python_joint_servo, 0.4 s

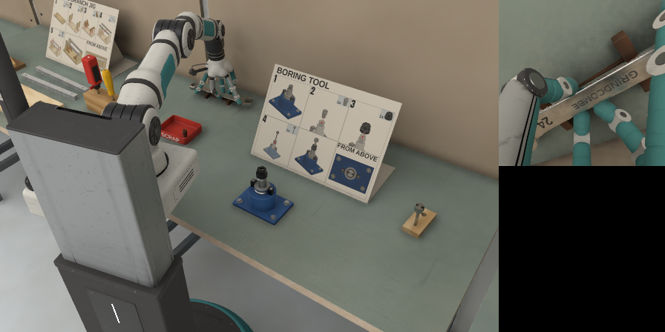R joints -11 75 42 -4 64 24, 774 124 845, -1 -7 -100, 98 -19 0, 25, tips 0 -20 146, 99 -32 141, 12 17 146, -12 17 146, -100 -33 140. Torso joints 731. Base. Camera -689 -634 1864, 70 32 -64, 38 -92 -5
arm.servo_j([-0.194, 1.312, 0.740, -0.072, 1.111, 0.417])
arm.gripper.move(0.025)
arm.move_thumb(0.000, -0.020, 0.146)
arm.move_index(0.099, -0.032, 0.141)
arm.move_middle(0.012, 0.017, 0.146)
arm.move_ring(-0.012, 0.017, 0.146)
arm.move_little(-0.100, -0.033, 0.140)
torso.move(0.731)
base.move(0.000, 0.000, 0.000)

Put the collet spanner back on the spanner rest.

arm.servo_j([-0.194, 1.309, 0.742, -0.072, 1.111, 0.417])
arm.gripper.move(0.027)
arm.move_thumb(0.000, -0.021, 0.146)
arm.move_index(0.100, -0.033, 0.140)
arm.move_middle(0.013, 0.018, 0.146)
arm.move_ring(-0.014, 0.018, 0.146)
arm.move_little(-0.100, -0.032, 0.141)
